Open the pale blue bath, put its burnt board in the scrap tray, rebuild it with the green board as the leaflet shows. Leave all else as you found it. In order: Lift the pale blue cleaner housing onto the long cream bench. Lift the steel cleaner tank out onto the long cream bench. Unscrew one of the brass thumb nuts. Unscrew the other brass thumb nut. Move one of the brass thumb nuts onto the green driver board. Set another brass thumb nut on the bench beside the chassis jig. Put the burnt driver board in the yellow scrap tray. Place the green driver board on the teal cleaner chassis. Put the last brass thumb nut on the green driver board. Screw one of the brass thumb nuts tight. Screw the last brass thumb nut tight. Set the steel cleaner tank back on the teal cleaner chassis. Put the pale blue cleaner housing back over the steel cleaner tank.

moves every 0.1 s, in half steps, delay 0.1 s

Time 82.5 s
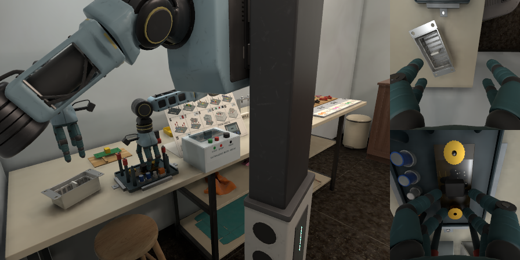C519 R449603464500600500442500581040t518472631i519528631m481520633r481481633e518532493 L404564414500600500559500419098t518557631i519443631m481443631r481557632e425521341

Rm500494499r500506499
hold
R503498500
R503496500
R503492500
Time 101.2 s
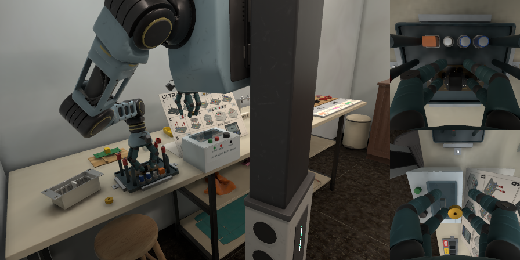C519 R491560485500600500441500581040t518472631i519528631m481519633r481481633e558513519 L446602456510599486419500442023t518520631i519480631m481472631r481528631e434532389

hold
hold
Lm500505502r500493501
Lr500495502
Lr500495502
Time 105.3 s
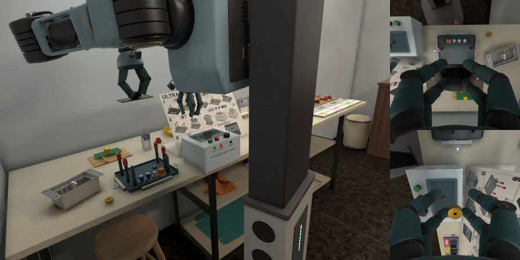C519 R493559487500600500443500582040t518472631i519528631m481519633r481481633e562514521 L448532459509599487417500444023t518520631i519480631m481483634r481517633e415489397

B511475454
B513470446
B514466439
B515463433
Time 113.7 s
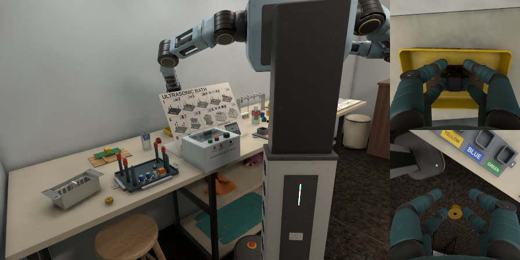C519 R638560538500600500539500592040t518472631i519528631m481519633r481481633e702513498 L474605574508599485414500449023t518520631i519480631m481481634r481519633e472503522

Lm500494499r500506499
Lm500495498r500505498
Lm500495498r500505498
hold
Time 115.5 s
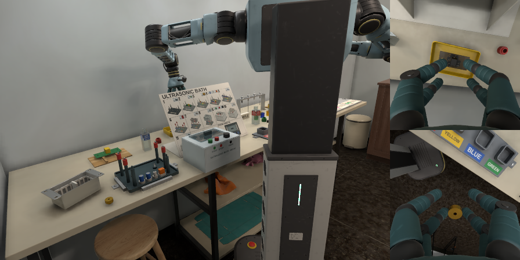C519 R637560538500600500539500592040t518472631i519528631m481519633r481481633e702513498 L475562573512599489432500426023t518520631i519480631m481471632r481529631e462486504

L507360486500432498500
L507368486500436498500
L508382488498444498500e495492477
L504420491498462500500e495498489
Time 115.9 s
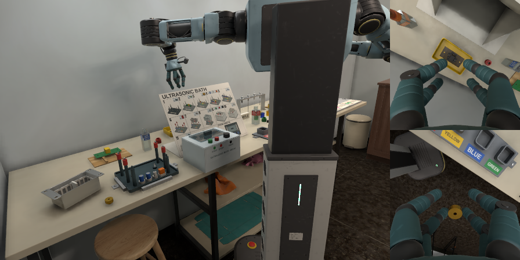C519 R637560538500600500539500592040t518472631i519528631m481519633r481481633e702513498 L476542572515599494459500409023t518520631i519480631m481471632r481529631e461483499

L503456495e500502498
Le498502502
hold
hold
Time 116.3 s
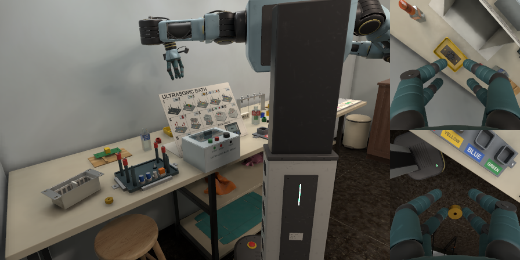C519 R637560538500600500539500592040t518472631i519528631m481519633r481481633e702514498 L476532571516599496475500403023t518520631i519480631m481471632r481529631e461482497

hold
hold
B499502503
B496508512
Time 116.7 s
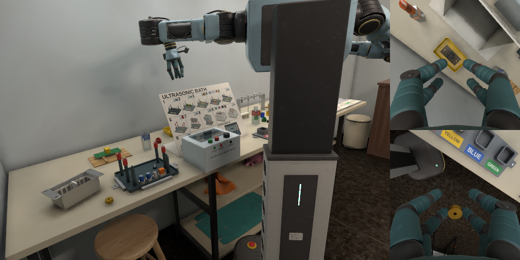C519 R637560538500600500539500592040t518472631i519528631m481519633r481481633e702514499 L476532571516599495475500403023t518520631i519480631m481471632r481529631e460483497

B491515524
B486523537
B481531548
B477538558
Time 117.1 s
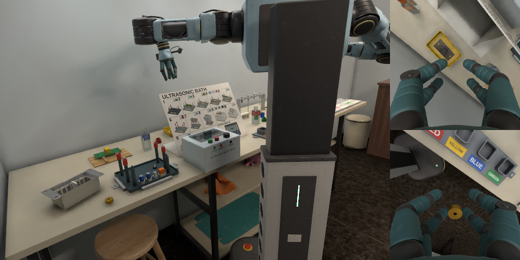C519 R628560539500600500533500594040t518472631i519528631m481519633r481481633e694514503 L464532561515599496481499402023t518520631i519480631m481471632r481529631e453482486

B474542566
B471545572
B469547576
B468548578
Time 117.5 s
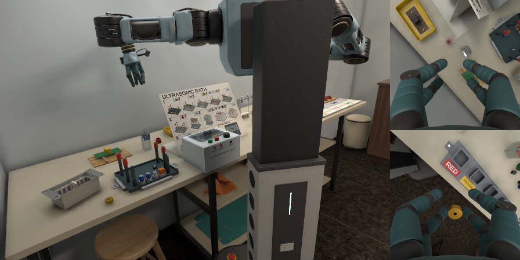C519 R588560536500600500512500599040t518472631i519528631m481519633r481481633e657514516 L423532521516599500503499400023t518520631i519480631m481471632r481529631e427482440

B469548577
B470547574
B472544570
B475539563
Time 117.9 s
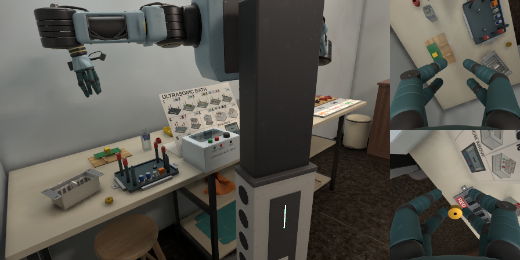C519 R550560522500600500489500599040t518472631i519528631m481519633r481481633e622514519 L393532472516599504525500403023t518520631i519480631m481471632r481529631e415482395

L508496501500500500500 B479533554
B483527543
B488520531
B493512519
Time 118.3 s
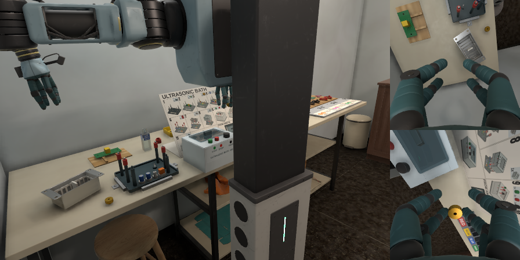C519 R529559511500600500475500597040t518472631i519528631m481519633r481481633e605513518 L380532438516599506538500408023t518520631i519480631m481471632r481529631e413483371

hold
hold
hold
hold
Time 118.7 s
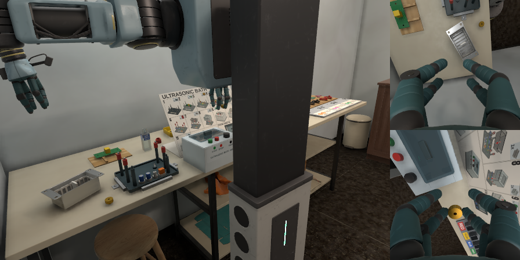C519 R524560508500600500472500596040t518472631i519528631m481519633r481481633e600513518 L378532431516599507541500409023t518520631i519480631m481471632r481529631e413483364

hold
L503514521502482496500
L508530555505462494500
L513546589507444490500
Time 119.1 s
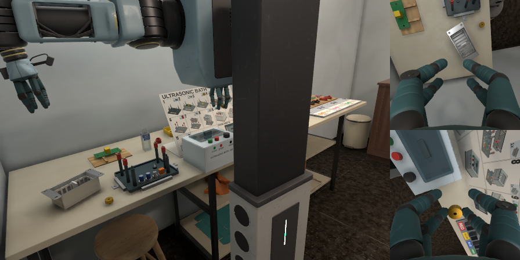C519 R524559507500600500472500596040t518472631i519528631m481519633r481481633e599514518 L379533433516598508545499411023t518520631i519480631m481471632r481529631e412483366

L518554607509432491500
R504500502 L518558616512426490500
L518560616513424491500
L518560616515422492500
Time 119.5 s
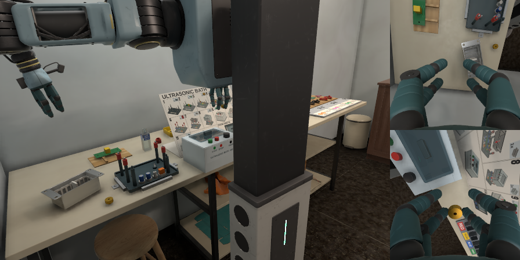C519 R524560508500600500472500596040t518472631i519528631m481519633r481481633e599514518 L380541448517597516571499429023t518520631i519480631m481471632r481529631e409485372

L520560617517422493500
L521560618518422496500
L520560620517422497500
L520560620519422498500
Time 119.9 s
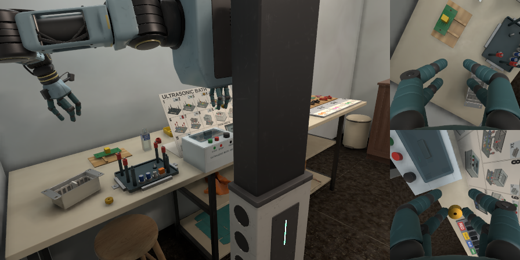C519 R524560508500600500472500596040t518472631i519528631m481519633r481481633e599514518 L383552469510595531595500470023t518520631i519480631m481471632r481529631e405490383

L520560620518422500500
L521560618520424501500e492532583
L522560621519424503500
L522560621520422505500
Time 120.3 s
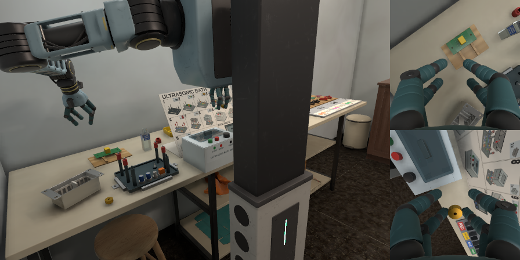C519 R524560508500600500472500596040t518472631i519528631m481519633r481481633e599514518 L385561486497592539600500508023t518520631i519480631m481471632r481529631e404494392

L521564618517424506500
L520578602514434507500
L516592580512450508500
L511598550508468506500
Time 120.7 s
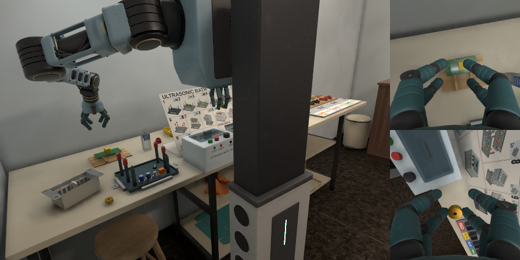C519 R524560508500600500472500596040t518472631i519528631m481519633r481481633e599514518 L387572505478589541588500547023t518520631i519480631m481471632r481529631e406501409

L508590524
L504564506e519528530
hold
hold
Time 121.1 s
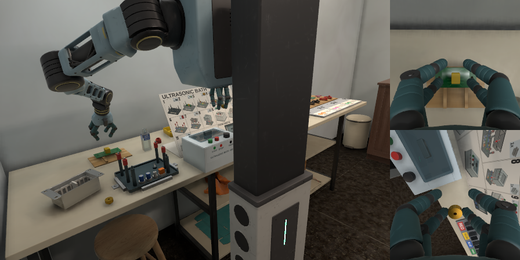C519 R524560508500600500472500596040t518472631i519528631m481519633r481481633e600514518 L388587511471587540581500559023t518520631i519480631m481471632r481529631e410509418

hold
hold
hold
L503498499e506518496
Le513534491
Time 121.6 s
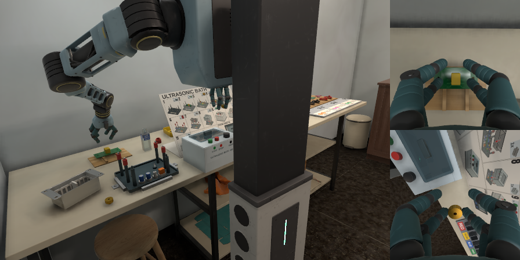C519 R524560508500600500472500596040t518472631i519528631m481519633r481481633e600514518 L388589511470587540581500559023t518520631i519480631m481471632r481529631e410509419

L503498499e520548488
Le523552485
Le527556487
Le530556488
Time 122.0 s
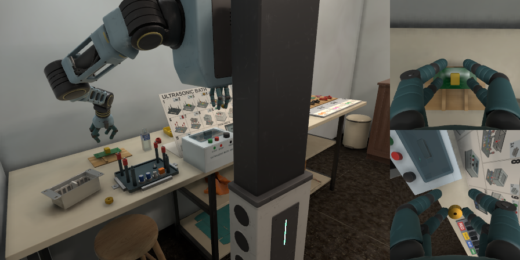C519 R524560508500600500472500596040t518472631i519528631m481519633r481481633e600514518 L389588511471587540581500559023t518520631i519480631m481471632r481529631e413515417

L499500497e531550491
Le524536496
hold
hold
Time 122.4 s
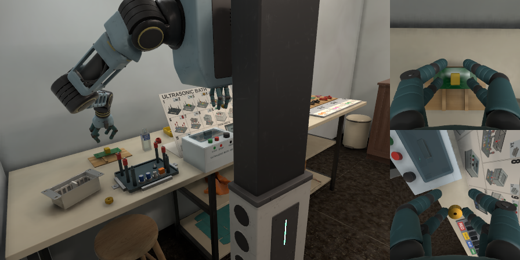C519 R524560508500600500472500596040t518472631i519528631m481519633r481481633e600514518 L388588511471587540581500559023t518520631i519480631m481471632r481529631e417523415

hold
hold
L501516498
L501532498
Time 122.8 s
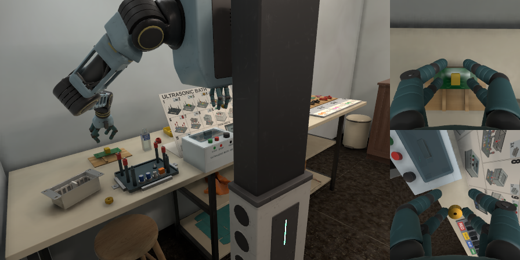C519 R524560508500600500472500596040t518472631i519528631m481519633r481481633e599514518 L388589511470587540581500559023t518520631i519480631m481471632r481529631e418524415

L501550498
L502554501
L502552501
L503542499
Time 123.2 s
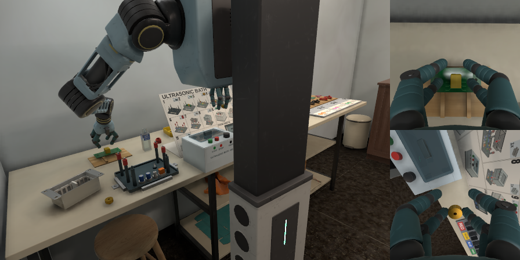C519 R524560508500600500472500596040t518472631i519528631m481519633r481481633e599514518 L388596511470587540581500559023t518520631i519480631m481471632r481529631e420526417

L501526498
hold
hold
hold
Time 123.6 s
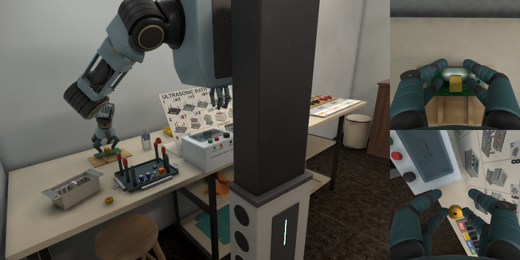C519 R524560508500600500472500596040t518472631i519528631m481519633r481481633e600514518 L388601512470587540581500559023t518520631i519480631m481471632r481529631e422528419

hold
Lm500507501r500493501
Lm500505502r500495502
Lm500506501r500495501
Lm500507500r500493501
Lm500508499r500492500
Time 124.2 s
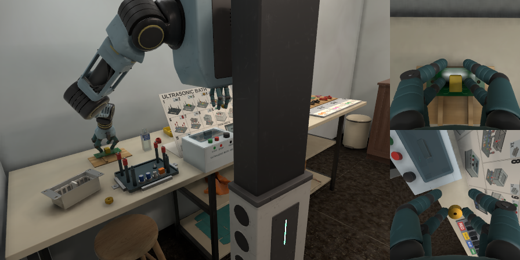C519 R524560508500600500472500596040t518472631i519528631m481519633r481481633e600514518 L388601512470587540581500559023t518520631i519480631m481476633r481524633e422528419

Lm500508499r500492499
Lm500508499r500491499
Lm500508499r500491498
Lm500508499r500491498
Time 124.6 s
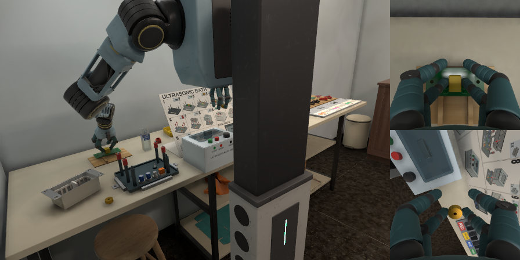C519 R524560508500600500472500596040t518472631i519528631m481519633r481481633e600514518 L388601512470587540581500559023t518520631i519480631m481483633r481518633e422528419

Lm500509498
hold
hold
L503492499
L503480499
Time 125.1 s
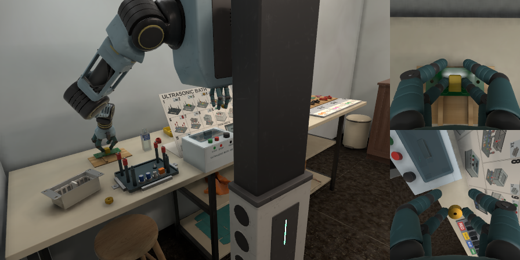C519 R524560508500600500472500596040t518472631i519528631m481519633r481481633e600514518 L388601512470587540581500559023t518520631i519480631m481483633r481517633e422528419

L501464498
L501448498
L502424496
L502402496e470468480
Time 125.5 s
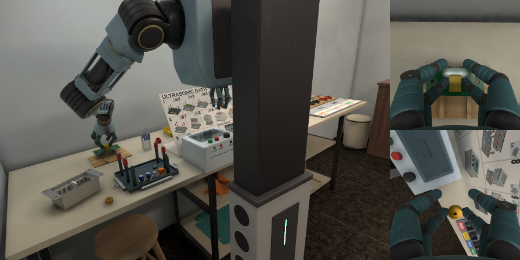C519 R524560508500600500472500596040t518472631i519528631m481519633r481481633e600514518 L388594511470586540581500559023t518520631i519480631m481483633r481517633e420526416

L503386499
L501386498
L503418499
L501452498
